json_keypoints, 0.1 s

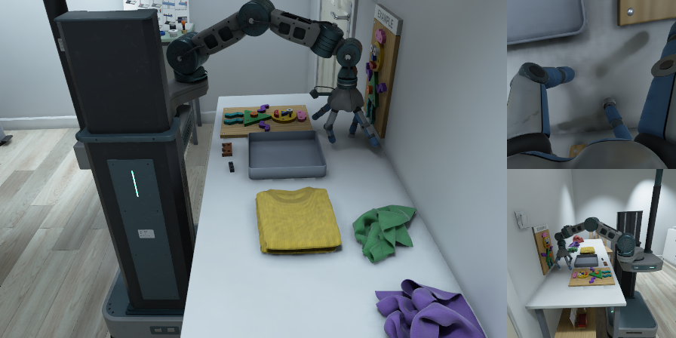R 51 -602 29, 0 -1 -100, 64 -77 1, 74, tips 0 -47 158, 124 0 138, 0 46 157, -124 0 138. Base. Camera -1126 -370 644, 84 4 -54, 3 -100 -3
{"arm": {"points": [50.6, -600.2, 148.7, 20.9, -565.6, 28.2, 81.0, -637.6, 29.2], "thumb": [0.0, -46.7, 157.7], "index": [124.0, 0.0, 138.2], "middle": [0.0, 46.1, 157.3], "ring": [-124.2, 0.0, 138.0]}, "base": [0.0, 0.0, 0.000]}

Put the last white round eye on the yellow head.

{"arm": {"points": [80.0, -591.2, 145.5, 48.6, -553.9, 25.5, 111.4, -628.7, 25.6], "thumb": [0.0, -46.8, 157.7], "index": [123.7, 0.0, 138.2], "middle": [0.0, 50.0, 158.2], "ring": [-123.8, 0.0, 137.7]}}
